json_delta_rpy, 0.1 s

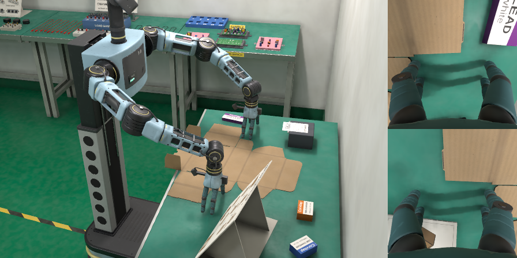R 581 -314 20, -1 -5 -100, 0 100 -5, 112, tips 19 -66 131, 19 66 131, -19 66 131, -19 -66 131. L 583 242 19, 0 5 -100, 1 100 5, 112, tips 19 66 131, 19 -66 131, -19 -66 131, -19 66 131. Base. Camera 1017 -1606 1193, -31 79 -53, 94 35 -2

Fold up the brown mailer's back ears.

{"right": {"position": {"x": -0.5, "y": 2.1, "z": -1.1}}, "left": {"position": {"x": -0.1, "y": -2.3, "z": -1.5}}}
